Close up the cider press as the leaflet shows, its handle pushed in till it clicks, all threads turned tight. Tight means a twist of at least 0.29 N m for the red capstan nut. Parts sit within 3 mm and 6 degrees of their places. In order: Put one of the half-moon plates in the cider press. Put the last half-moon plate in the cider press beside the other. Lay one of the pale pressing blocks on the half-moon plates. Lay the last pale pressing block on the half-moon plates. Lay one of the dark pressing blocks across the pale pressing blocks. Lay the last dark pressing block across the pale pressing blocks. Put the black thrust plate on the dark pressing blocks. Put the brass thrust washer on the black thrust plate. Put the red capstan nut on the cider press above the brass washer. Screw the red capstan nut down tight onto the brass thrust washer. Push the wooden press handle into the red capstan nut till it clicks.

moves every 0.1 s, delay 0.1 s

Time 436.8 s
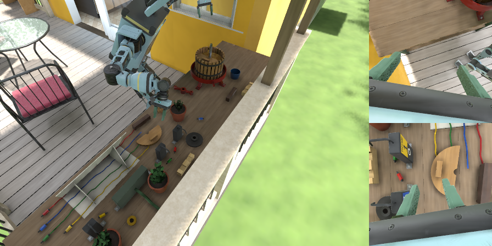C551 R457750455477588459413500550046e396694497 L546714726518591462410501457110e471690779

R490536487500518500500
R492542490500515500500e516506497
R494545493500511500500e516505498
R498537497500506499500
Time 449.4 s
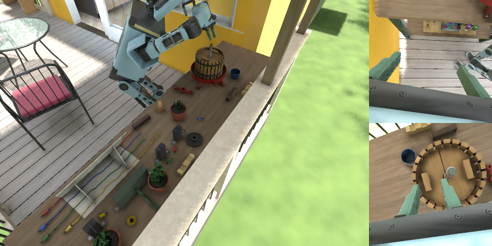C551 R552704617536588469435500424041e510656560 L513714739530591471430501429110e425690763

R515501449499508499500
R516509450499508500500
R517515451500507500500
R517517451500507500500
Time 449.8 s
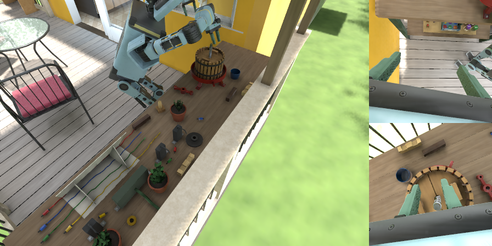C551 R558703595533588465427500432041e510656544 L513714739530591471430501429110e425690763

R516519453500507500500e497509471
R516522454499507500500
R516524456499507500500
R515528458500507500500
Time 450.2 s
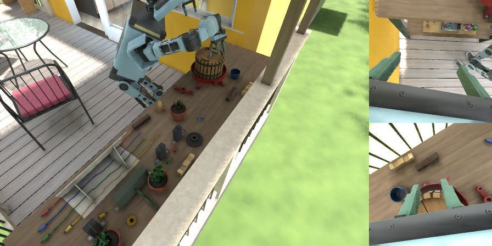C551 R566711574529588461420500440041e509661530 L513714739530591471430501429110e425690763

R513532464500506500500
R510534471500505500500
R506529483
R503522493
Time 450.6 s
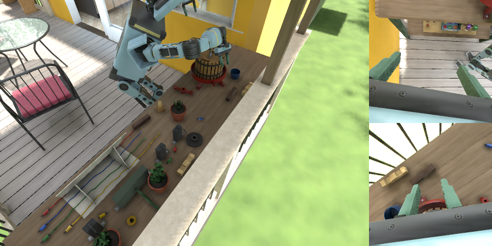C551 R571725558525588459415500448041e509669522 L513714739530591471430501429110e425690763

R501512499
hold
R500499500
hold
hold
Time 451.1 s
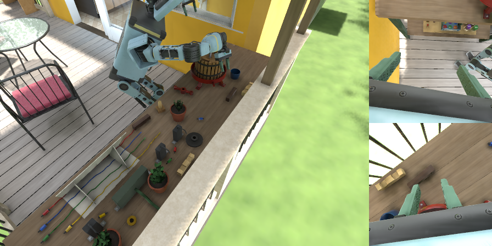C551 R572731556525587459415500448041e509672521 L513714739530591471430501429110e425690763

hold
B501501497
B505501489
B510501477
B515502464
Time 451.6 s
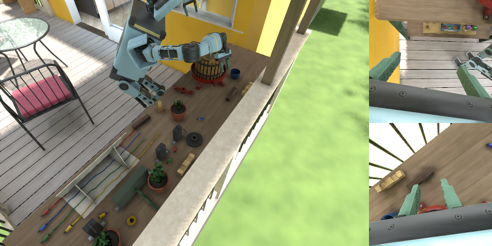C551 R572731553524587458413500450041e508672520 L517714737530591470428501430110e428690763

R501502499500500500500 B520503453
B524503443
R501500500 B527503436
B529503430
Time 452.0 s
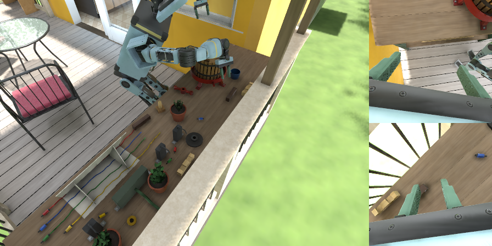C551 R569731527517587454406500466041e500672505 L548714718524591465417501444110e466690760

B531503426
B532503424
B532503425
B531503427
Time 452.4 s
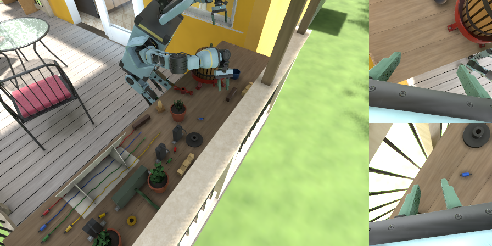C551 R559731496506587452401500488041e486672490 L582714686515591461406500465110e512690746

B529503431
B526503438
B522503447
B518502456
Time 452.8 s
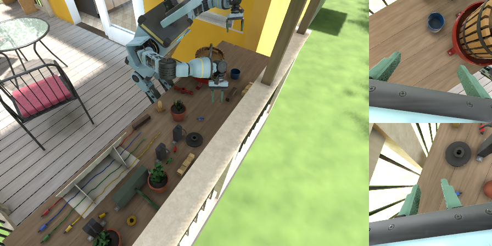C551 R546731474497587452400500506041e475672482 L602714658508591459402500482110e540690731

B514502466
B509501479
B504500491
hold
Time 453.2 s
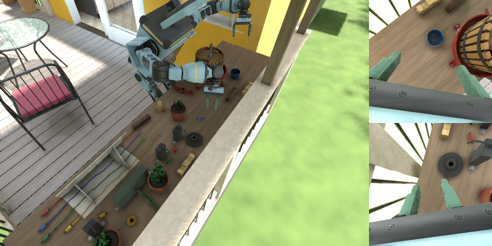C551 R538731463493587452401500515041e467672477 L610714641504591458400500491110e558690718

R499499501
hold
hold
hold
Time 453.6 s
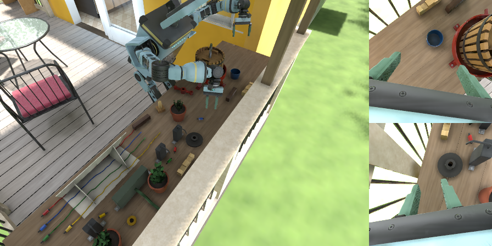C551 R538731464493587452401500515041e467672477 L610714642505591458400501490110e558690717

hold
hold
R495506491500501500515 L502506492500501500460
R490512480500502500500 L505513483500502500460
R484519468500504500500 L508521473499505500460
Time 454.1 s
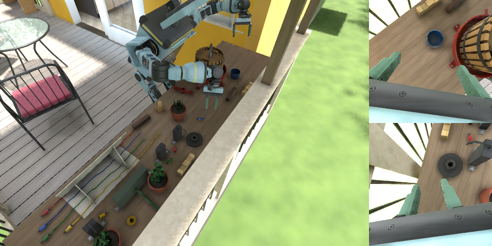C551 R536733461492587452401500516054e465674476 L611716639504591458400501492100e560690715

R480523461500507500500 L509526466499508500463
R477526458500509500500 L510529463499511500500
R477526457500509500500 L511529462498512500500
R477526456499510500500e491512496 L510530461498513500500
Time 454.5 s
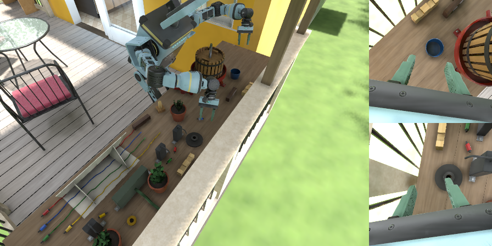C551 R527743444487587453404500526056e459680472 L615727625498590457400500505056e569692705

R477526457499510500500 L510530461498513500500
R477527457500509500500 L510529462498513500500
R477528457500509500500 L510530462498513500500
R478529459499509500500 L510530462498512500500
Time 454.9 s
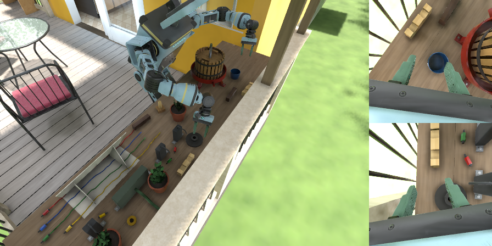C551 R518753427481587455408500539056e457685471 L619739610490589456403500523056e577695694

R479531460499509500500 L510531462498512501500e516511457
R481533464500508500500 L510531463498513501500
R484534470500507500500 L510531463498513500500
R491530482 L509533465499513500500
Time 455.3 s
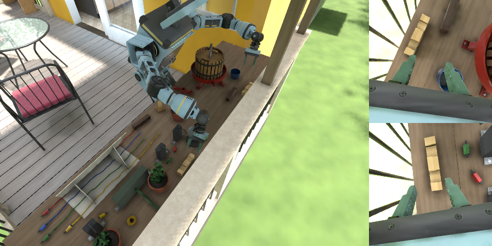C551 R508768408474587458415500552056e463699473 L624754591478587457410500544056e585703669

R497523493 L509534466499512500500
R500512499 L508534470499509500500
L507533476499506500500
L505527487499503500500
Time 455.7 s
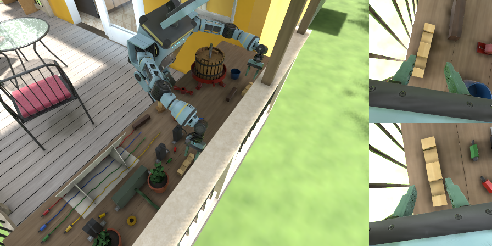C551 R506776404473587458415500553056e465703474 L628767578471587459418499557056e586709651

L502521496
L501511500
hold
hold
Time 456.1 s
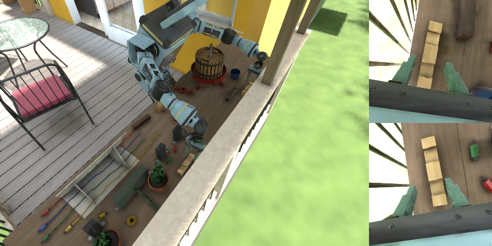C551 R506776404473587458415500553056e465703474 L629776575470586459420500560056e584713641

hold
R495507498500501500500 L501508500
R489514496500502500500 L501516499
R489518494 L499519496
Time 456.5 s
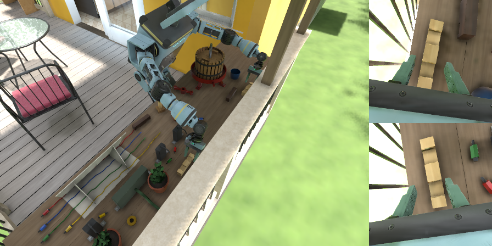C551 R504779404473587458416500554056e465705474 L629780575470586460420500559056e583715639

R492517493 L497516494
R495514494 L496514495
R497510495 L497510496
R498505497
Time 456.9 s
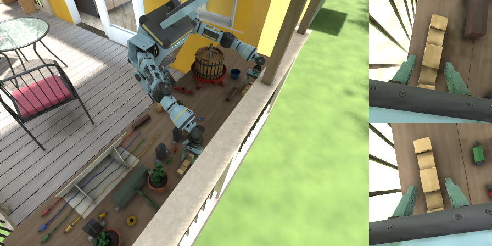C551 R501785401473587458416500555056e466709476 L628785573470586460420500559056e581717635

hold
L500500501
R500500500500500500460 L500500500500500500460
R500500500500500500460 L500501500500500500460
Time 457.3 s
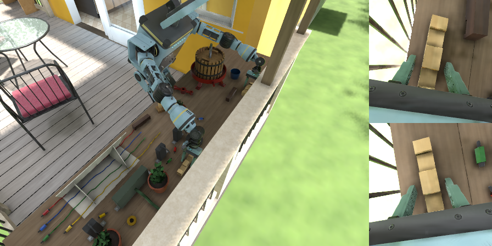C551 R501786401473587458416500555051e467711476 L627786573470586460420500559054e581718634

R501500500500500500460 L500500500500500500460
R500500500500500500464 L500500500500500500460
hold
hold
hold
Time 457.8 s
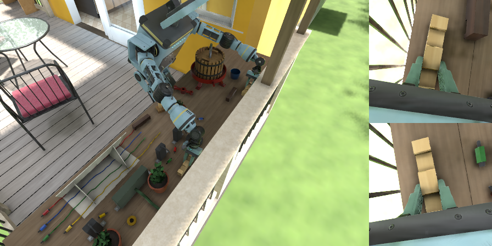C551 R501786401473587458416500555030e467711476 L627786572470586460420500559029e581718634

hold
R500489500 L500490501
R500478500500499500500 L500480503
R501469502500495500500 L498474511500497500500
R501467505500491500500 L495474518500494500500
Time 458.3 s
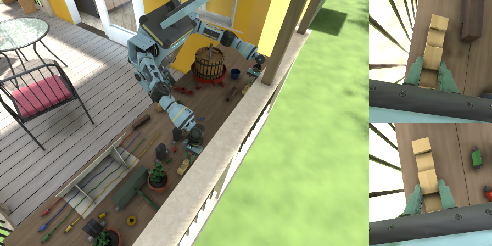C551 R501778401474587457414500552030e462704473 L627779574471587459419500558029e584715643

R501466507500488500500 L493474526500492500500
R501468509500485500500e470471490 L491473533500489500500
R501469512499483500500 L490473539500486501500e497482564
R501470516500482500500 L488474542500486501500
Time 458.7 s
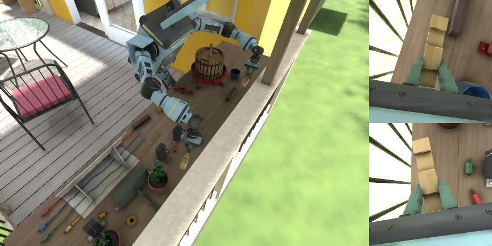C551 R502764405484586452405500532030e448691468 L623768588479587455410500543029e584708669

R501472519500481500500 L488474543500486501500
R501474521500481500500 L488476544500485500500
R501475523500481500500 L488477544500485500500
R501477525500481500500 L488478545500485501500
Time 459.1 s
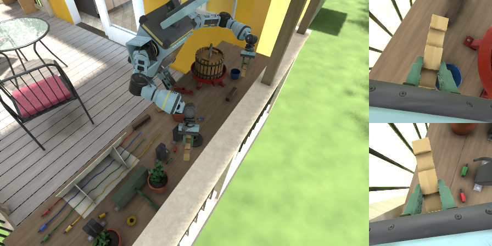C551 R502754413496586450400500507030e437686467 L619758605488587452403501524029e579703689

R501479526500481500500 L489479545500485501500
R502480527500481500500 L489480545500485500500
R501481528500481500500 L488482545500486500500
R501482529500481500500 L488486545500488500500
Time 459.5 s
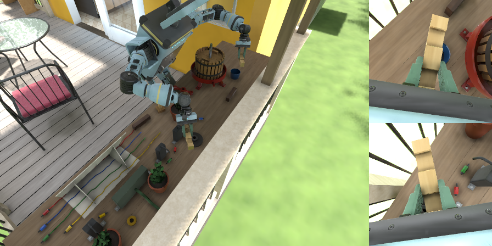C551 R503745425511586451403500478030e424683467 L613749625500587450400500501029e566697709

R501484530500481500500 L490493538500492501500
R501485531500481500500 L493502526500496501500
R501485531500481500500 L496507515
R500486531501482500500
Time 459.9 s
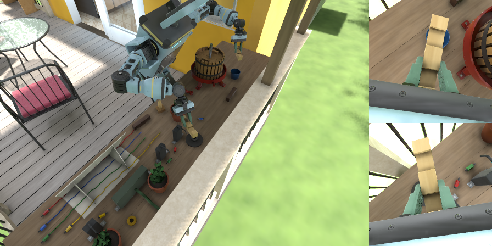C551 R503737440527586457415500447030e412684469 L609748640504587450400500491029e553692721

R500486531500482500500 L500501501
R500487532500481500500
R500488534500481501500e489499504
R500488538500483500500e491496504
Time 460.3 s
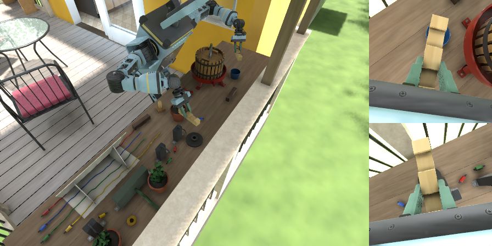C551 R503732453536586465431500428030e407685471 L609748640504587450400500491029e552692721

R499493537500487500500e494497503
R499502528e498500501
R500507516501498500500e502501500
R500504506e501501500
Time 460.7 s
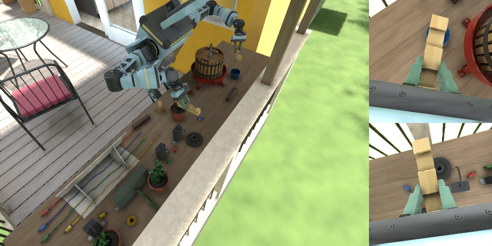C551 R503731467541587471443500418030e405684472 L609749640504587450400500491029e552693721

Re500501500
hold
R500500500
R500498500 L500498500
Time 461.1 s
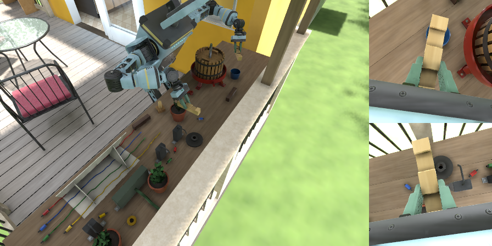C551 R503731467541587472443500418030e405684472 L609748640504587450400500491029e553692721

R500492500e501502499 L500493500e500493500
R500484500499500499500e501500499 L500484500500500499500e499483500
R500478500e500492500 L500477500499500499500e499476500
R500473500e500486501 L500473499e499474500
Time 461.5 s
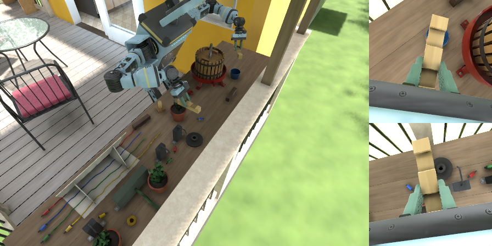C551 R503726467542586471443500418030e405684471 L609743640505586450400501491029e552689722

R500468500e501484501 L501469500e499474500
R500471500500500499500e500484502 L500471500500500499500e499476500
R500475500e500483502 L500475500e499478501
R500478500e500483502 L500479500e499480500
